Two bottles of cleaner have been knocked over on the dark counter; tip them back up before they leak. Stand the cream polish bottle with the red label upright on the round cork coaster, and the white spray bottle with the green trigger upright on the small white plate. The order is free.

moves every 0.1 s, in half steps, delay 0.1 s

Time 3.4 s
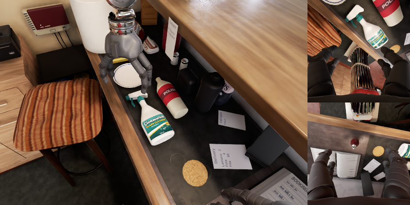C554 R547586242500600500439500579126t518426647i518574647m482574647r482426647e580533167 L488596336501598481595493469106t518561646i518439647m482439647r482561647e412513321

L539558493490466500500
L537556492492466501500
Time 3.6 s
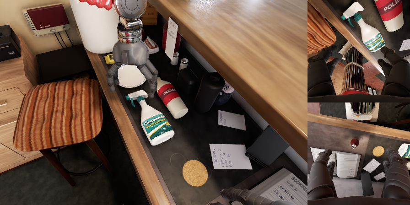C554 R547586243500600500439500579126t518426647i518574647m482574647r482426647e580533168 L492602335503597477598493481106t518561646i518439647m482439647r482561647e417515322

L535554493489466502500
L532552493489466502500
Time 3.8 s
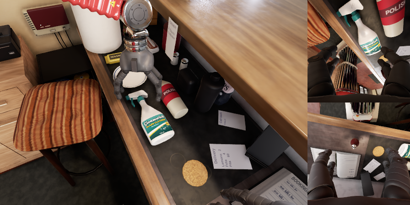C554 R547586242500600500439500579126t518426647i518574647m482574647r482426647e580533168 L497608334505596474600494495106t518561646i518439647m482439647r482561647e422517324

L529550494490466500500
L527546493490466500500
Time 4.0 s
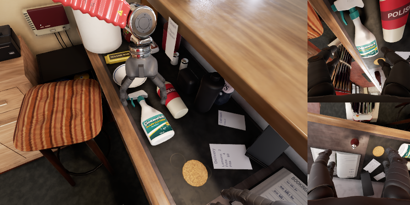C554 R547586243500600500439500579126t518426647i518574647m482574647r482426647e580533168 L500613333507595470600495508106t518561646i518439647m482439647r482561647e427519325

L521542491490466503500
L517538493490466503500
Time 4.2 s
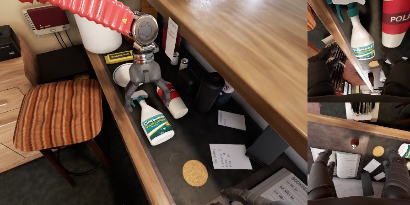C554 R547586242500600500439500579126t518426647i518574647m482574647r482426647e580533168 L503618332511594468598496521106t518561646i518439647m482439647r482561647e430522326

L512530494492470501500
L507524493493474500500
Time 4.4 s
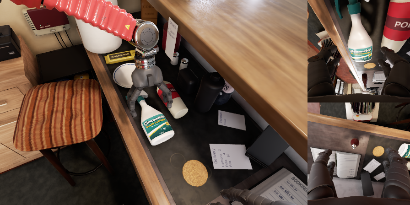C554 R547586243500600500439500579126t518426647i518574647m482574647r482426647e580533168 L505622332513593466595498533106t518561646i518439647m482439647r482561647e432524326

L502516494494480501500
L501510496496488499500
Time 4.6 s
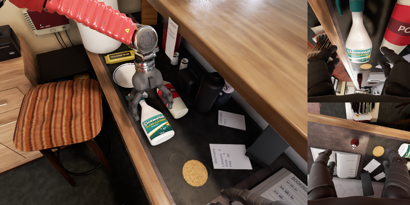C554 R547586243500600500439500579126t518426647i518574647m482574647r482426647e580533168 L506624331517592465591499541106t518561646i518439647m482439647r482561647e432525327

L500504497498494499500
hold
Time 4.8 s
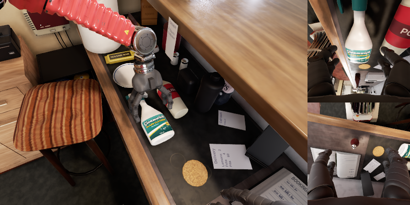C554 R547586243500600500439500579126t518426647i518574647m482574647r482426647e580533168 L506625331518592464590500545106t518561646i518439647m482439647r482561647e432526327

hold
hold
hold
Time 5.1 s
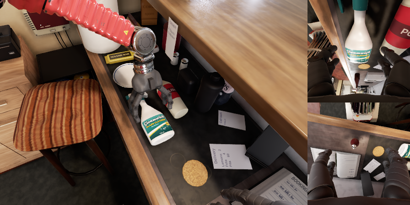C554 R547586243500600500439500579126t518426647i518574647m482574647r482426647e580533168 L506625331518592465589500545106t518561646i518439647m482439647r482561647e432526327

hold
R497502498 L498502499
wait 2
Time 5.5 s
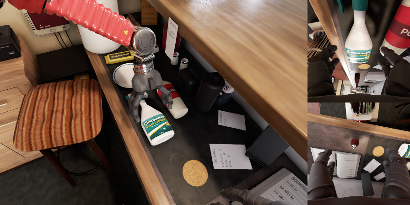C554 R547586242500600500439500579126t518426647i518574647m482574647r482426647e580533168 L506625331518592465589500545106t518561646i518439647m482439647r482561647e432526327

L500504497t500498500
L500512493t500492500i500503500m500503500r500497500
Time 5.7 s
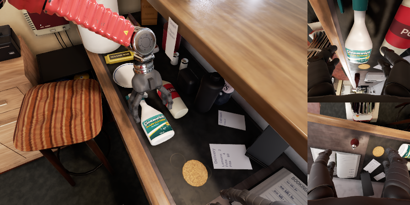C554 R547586242500600500439500579126t518426647i518574647m482574647r482426647e580533168 L506625331518592465589500545106t518561646i518439647m482439647r482561647e432526327

L503524490t500492500i500504500m500504500r500496500
L505536486t500495500i500504500m500504500r500496500
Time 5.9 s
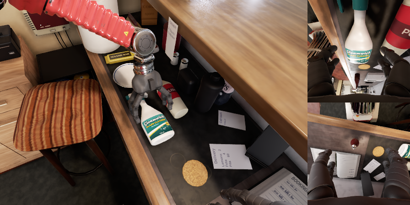C554 R547586242500600500439500579126t518426647i518574647m482574647r482426647e580533168 L506626330518592465589500545103t518559647i518440647m482440647r482560647e432526327

L506542482t500499500i500504500m500505500r500495500
L506540482i500505500m500505500r500495500
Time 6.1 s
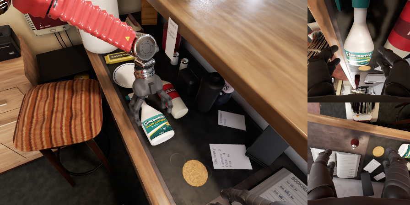C554 R547586242500600500439500579126t518426647i518574647m482574647r482426647e580533168 L507630329518592464589500545095t518554646i518443647m482443647r482557647e434528327

L503534485
L503526490t500498500i500505500m500505500r500495500
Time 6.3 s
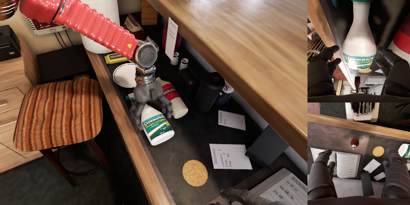C554 R547586242500600500439500579126t518426647i518574647m482574647r482426647e580533168 L508634327518592464589500545093t518554647i518445647m482445647r482555647e436530328

L501518491t500497500i500505500m500505500r500495500
Li500505500m500505500r500500499
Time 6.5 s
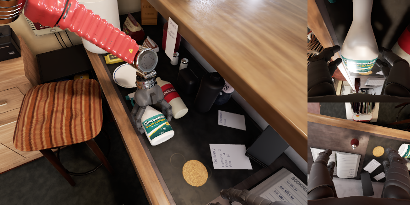C554 R547586242500600500439500579126t518426647i518574647m482574647r482426647e580533168 L508637326518592464589500545090t518554647i518447647m482447647r482553647e437531328

Lt500497500i500505500m500501500r500501500
L498502499t500497500i500505500m500499500
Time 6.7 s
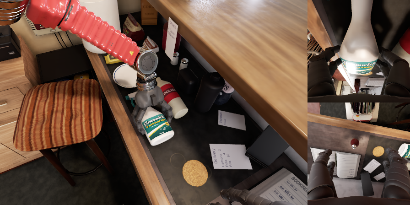C554 R547586242500600500439500579126t518426647i518574647m482574647r482426647e580533168 L508638325518592465589500545085t518552647i518450647m482449647r482552646e437531328

Lt500501500i500501500m500502500r500497501
Lt500487500i500520499m500522499r500476499
Lt500472497i500540492m500542492r500457493
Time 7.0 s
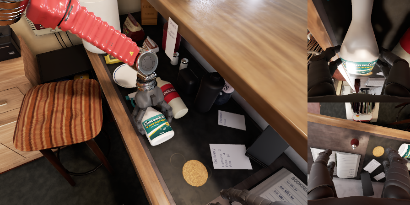C554 R547586242500600500439500579126t518426647i518574647m482574647r482426647e580533168 L508638325518592465589500545084t518552646i518451647m482450647r482552647e437531328

Lt500462493i500553484m500553485r500445485
hold
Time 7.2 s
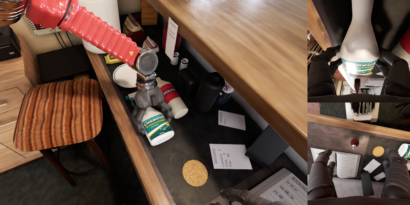C554 R547586242500600500439500579126t518426647i518574647m482574647r482426647e580533168 L508638325518592464589500545079t518549646i518454647m482452646r482550646e437531328

L498498499m500552485
L488488496
L477472494503500502500
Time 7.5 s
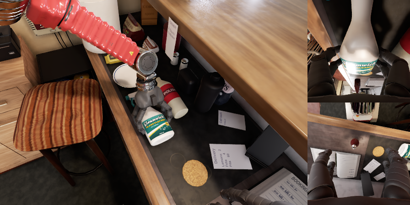C554 R547586242500600500439500579126t518426647i518574647m482574647r482426647e580533168 L508638325518592464589500545079t519548646i518453647m482452646r482550646e437531328

L463456493512502504500
L455448495518502506500e468434480
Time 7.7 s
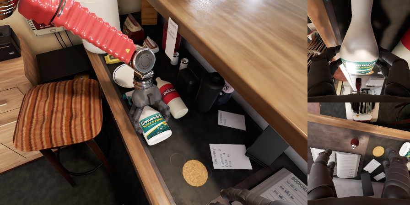C554 R547586243500600500439500579126t518426647i518574647m482574647r482426647e580533168 L505634325517592466589500545079t519548646i518453647m482452646r482549646e435529328

L450448498526504509500e465436477
L450454504531504512500e466442476
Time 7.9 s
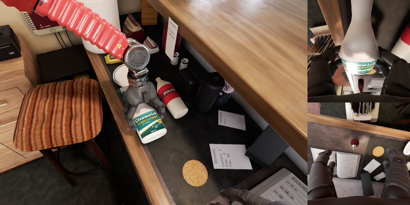C554 R547586242500600500439500579126t518426647i518574647m482574647r482426647e580533168 L500629325515595473590498544079t519548646i518453647m482452646r482549646e431522326

L450458508535504513500e469450475
L452460515535506513500e473456476
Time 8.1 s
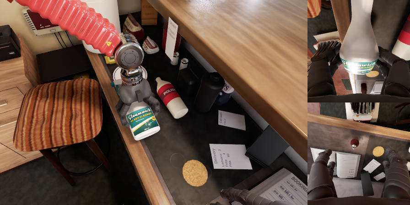C554 R547586242500600500439500579126t518426647i518574647m482574647r482426647e580533168 L494625326510598485591497542079t519548646i518453647m482452646r482549646e427516323

L454462524535506513500e472466480
L456464528535504513500e470478486
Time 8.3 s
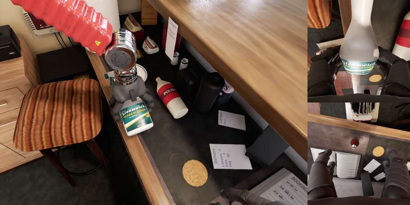C554 R547586242500600500439500579126t518426647i518574647m482574647r482426647e580533168 L489620328506600498592496540079t519548646i518453647m482452646r482549646e424511320

L457468536535504513500e467490491
L459470544535506513500e469498495
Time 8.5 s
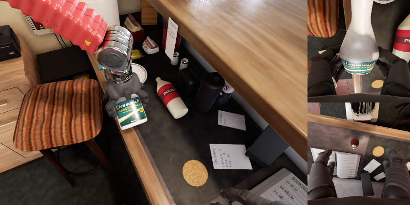C554 R547586242500600500439500579126t518426647i518574647m482574647r482426647e580532168 L484617332501599511592495538079t519548646i518453647m482452646r482549646e421508319

L464474551535506513500e481498496
L468476556535504513500e486502500
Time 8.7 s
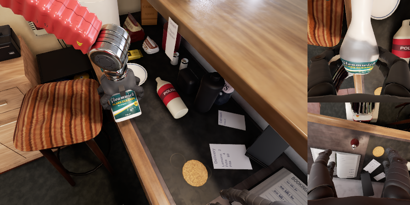C554 R547586242500600500439500579126t518426647i518574647m482574647r482426647e580533168 L480614337497597523594495535079t519548646i518453647m482452646r482549646e417508319

L473482562535504513500e501498498
L480488567533504512500e508504503
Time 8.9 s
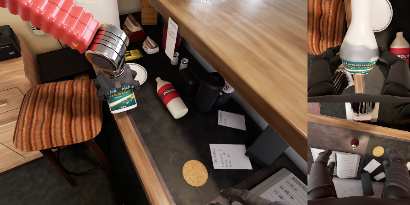C554 R547586242500600500439500579126t518426647i518574647m482574647r482426647e580533168 L477612344493593536594494533079t519548646i518453647m482452646r482549646e415508319

L486492568533504512500e510514510
L488494572535504513500e519516511
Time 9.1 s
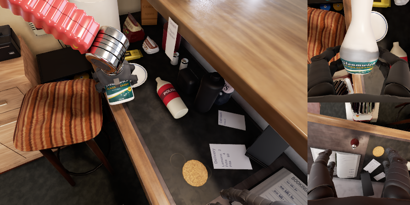C554 R547586242500600500439500579126t518426647i518574647m482574647r482426647e580533167 L475611352490588547595494531079t519548646i518453647m482452646r482549646e416509319

L495500573535506513500e524524515
L502504573533506512500e533528516
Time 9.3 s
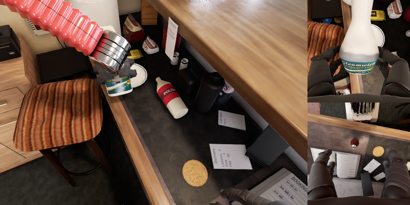C554 R546586243500600500439500579126t518426647i518574647m482574647r482426647e580533167 L474610360487581558596495529079t518548646i518453647m482452646r482549646e417511320

L507510573533504512500e542532517
L512514570535504513500e544540521
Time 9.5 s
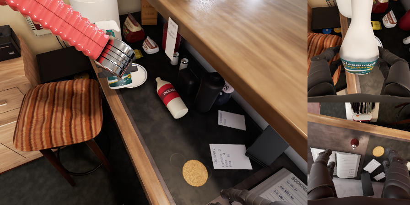C554 R547586242500600500439500579126t518426647i518574647m482574647r482426647e580533168 L474611369485572567596496526079t518548646i518453647m482452646r482549646e420514322

L515520565535504513500e555544519
L520524558533506512500e557548516
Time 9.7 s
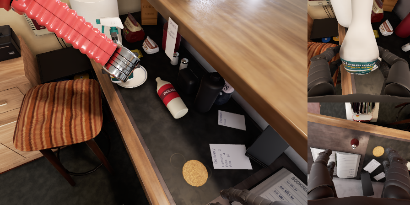C554 R547586242500600500439500579126t518426647i518574647m482574647r482426647e580533167 L476612376482562576597498524079t518548646i518453647m482452646r482549646e425518324

L523524543532506510500e551552514
L521524529527504507500e549550510
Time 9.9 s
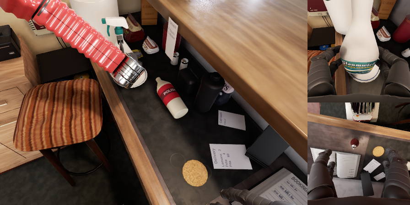C554 R547586242500600500439500579126t518426647i518574647m482574647r482426647e580533167 L478615383482552584597499522079t518548646i518453647m482452646r482549646e432523326

L516520519520502507500
L515516510514502505500
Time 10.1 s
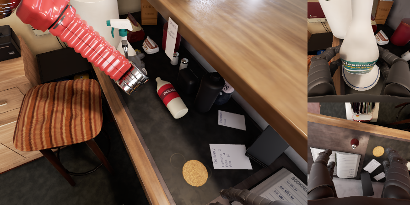C554 R547586243500600500439500579126t518426647i518574647m482574647r482426647e580533167 L480617386481544588598499521079t518548646i518453647m482452646r482549646e437528327

L510510503
hold
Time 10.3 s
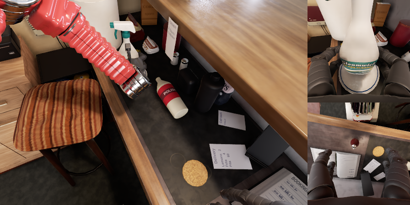C554 R547586242500600500439500579126t518426647i518574647m482574647r482426647e580533167 L482618387481540590598500521079t518548646i518453647m482452646r482549646e441531327

hold
hold
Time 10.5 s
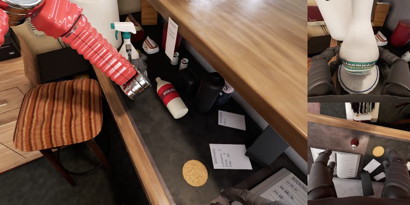C554 R547586243500600500439500579126t518426647i518574647m482574647r482426647e580533167 L482619387481540590598500521079t518548646i518453647m482452646r482549646e442532327

L498510499
L497522500
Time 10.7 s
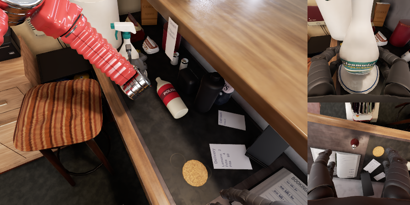C554 R547586242500600500439500579126t518426647i518574647m482574647r482426647e580533168 L482619387481540590598500520079t518548646i518453647m482452646r482549646e442532327

L498526499
L498522499
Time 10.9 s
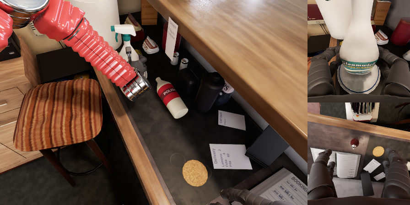C554 R547586243500600500439500579126t518426647i518574647m482574647r482426647e580533168 L482622387481540590598500521079t518548646i518453647m482452646r482549646e443533328

L500518497
L498512499
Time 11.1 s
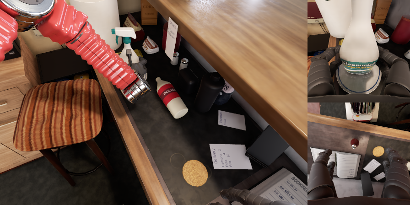C554 R547586242500600500439500579126t518426647i518574647m482574647r482426647e580533168 L482624387481540590598500520079t518548646i518453647m482452646r482549646e444535328

L498506499
hold
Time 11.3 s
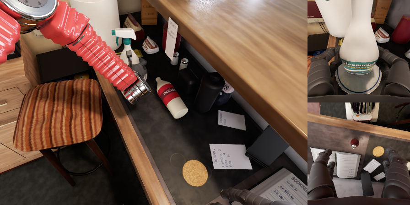C554 R547586242500600500439500579126t518426647i518574647m482574647r482426647e580533168 L482625387481539590598500521079t519548646i518453647m482452646r482549646e445536328

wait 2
L498504499t500482499i500528496m500529497r500472497
Lt499500500i500500501m500500501r500500501
Lt500501500i500499500m500499500r500501500
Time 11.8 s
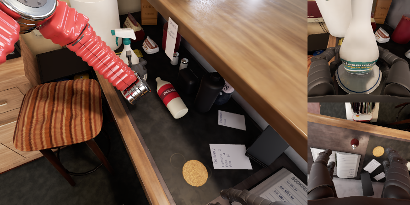C554 R547586242500600500439500579126t518426647i518574647m482574647r482426647e580533168 L482625387481539590598500521080t519548646i518453647m482451647r482550646e445536328

hold
Lt501500500i500501500m500501500r500501500
Lt500501500i500501500m500501500
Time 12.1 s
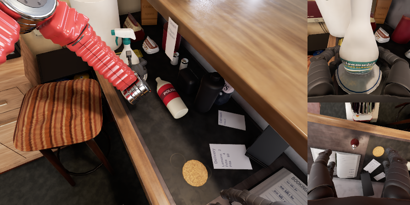C554 R547586242500600500439500579126t518426647i518574647m482574647r482426647e580533168 L482625387481539590598500520084t519550646i518450647m482449647r482552647e445536328

Lt500505500i500496500m500496500r500504500
Lt499509500i500491500m500492500r500508500
Lt500510500i500488500m500489500r500511500
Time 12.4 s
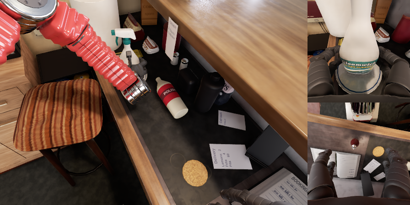C554 R547586242500600500439500579126t518426647i518574647m482574647r482426647e580533168 L482626387481540590598500520086t519552646i518450647m482449647r482553647e445536328

Lt500508500i500490500m500491500r500509500
Lm500495500r500504500
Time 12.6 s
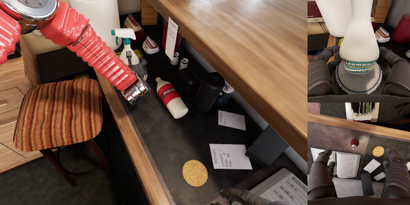C554 R547586242500600500439500579126t518426647i518574647m482574647r482426647e580533168 L482626387481540590598500520099t518559646i518443647m482442647r482559647e445536328

hold
Lr500499500
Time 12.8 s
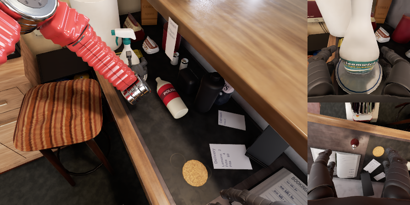C554 R547586242500600500439500579126t518426647i518574647m482574647r482426647e580533168 L482626387481540590598500520108t519562646i518438647m482438647r482563647e445536328

hold
L501498491
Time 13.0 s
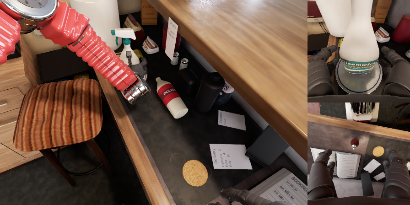C554 R547586242500600500439500579126t518426647i518574647m482574647r482426647e580533168 L482626387481540590598500520109t519563646i518438647m482438647r482563647e445536328

L505490476
L509480457498500499500
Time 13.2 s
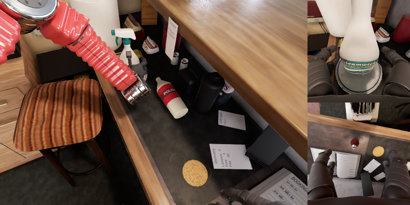C554 R547586242500600500439500579126t518426647i518574647m482574647r482426647e580533168 L482625387481540590598500520109t519563646i518438647m482438647r482562647e445536328

L512472442495500497500
L513470440489500492500
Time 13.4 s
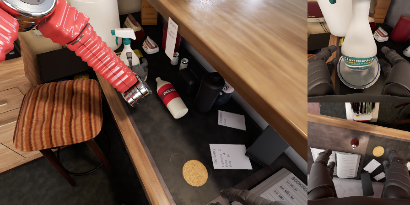C554 R547586242500600500439500579126t518426647i518574647m482574647r482426647e580533168 L483623383481540590598500520109t519563646i518438647m482438647r482562647e445534327

L512474449478500487500
L511478461470502484500
